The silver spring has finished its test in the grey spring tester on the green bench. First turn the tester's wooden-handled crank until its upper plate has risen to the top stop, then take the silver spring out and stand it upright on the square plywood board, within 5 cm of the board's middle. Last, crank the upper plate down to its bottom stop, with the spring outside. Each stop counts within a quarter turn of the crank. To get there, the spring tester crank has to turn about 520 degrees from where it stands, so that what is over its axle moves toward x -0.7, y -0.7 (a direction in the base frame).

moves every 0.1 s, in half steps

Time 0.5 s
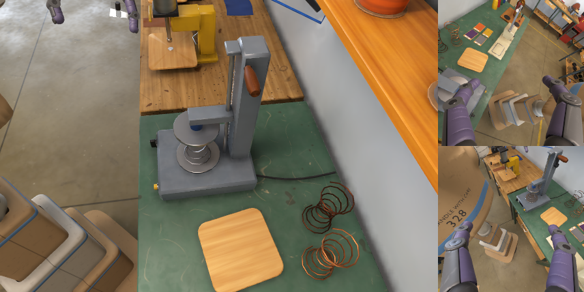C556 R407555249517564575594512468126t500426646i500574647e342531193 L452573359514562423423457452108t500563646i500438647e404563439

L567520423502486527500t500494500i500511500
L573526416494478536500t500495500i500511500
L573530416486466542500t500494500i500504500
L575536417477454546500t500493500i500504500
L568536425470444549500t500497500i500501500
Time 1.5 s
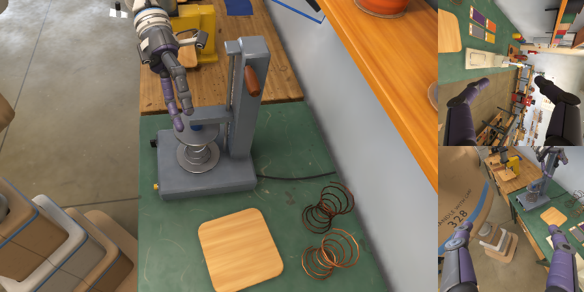C556 R407555249517564575594512468126t500426646i500574647e341531193 L491592321536542417529410467074t500547646i500457647e436560429

L543528467460438542500i500498500
L542528471458438542500t500502500
L541526474456440541500i500497500
L542526477454440541500
L543526481452440538500
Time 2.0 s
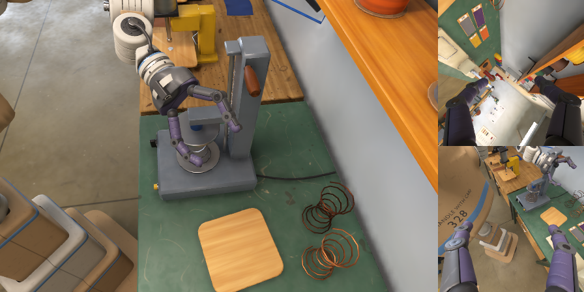C556 R407555249517564575594512468126t500426646i500574647e341531193 L504600314565531430564429529080t500549646i500452647e448565420

L544526488451442536500
L543524493449444535500
L543522502445444533500e543536440
L541520509444444530500e539534439
L541516518442444528500
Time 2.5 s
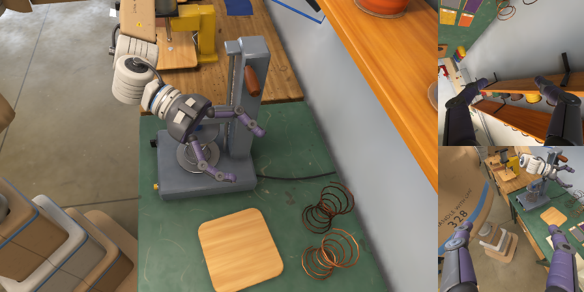C556 R407555249517564575594512468126t500426646i500574647e341531193 L517607315586526456550478584080t500549646i500452646e459573406

L537512525440444527500
L534506530439446525500
L533500536437446523500
L529498542435446522500e505526479
L523496544436448520500e499530487
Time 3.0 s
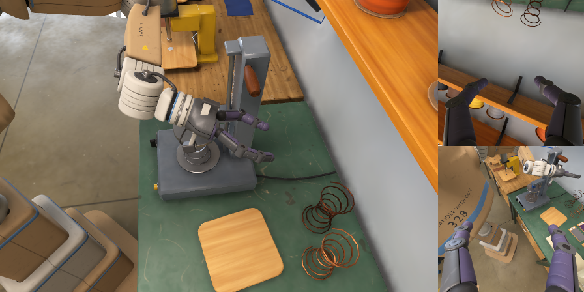C556 R407555249517564575594512468126t500426646i500574647e341531193 L527609325594530486501540592080t500549646i500452646e462581397

L520492546434448518500e497542485
L516490545437450514500
L514490544440452513500
L513488542444456510500
L513486542447458508500
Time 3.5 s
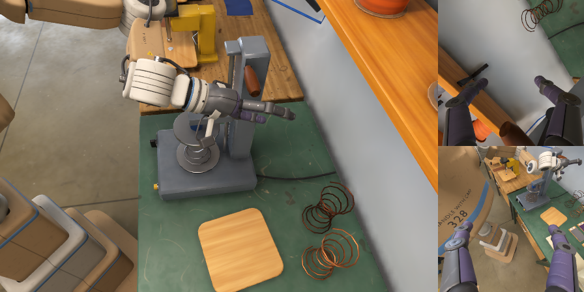C556 R407555249517564575594512468126t500426646i500574647e341531193 L531608336592540505464576553080t500549646i500452646e461590394

L511486540449462507500
L508488539454464506500
L505488534460468503500
L506486528467474503500
L503490521475482502500
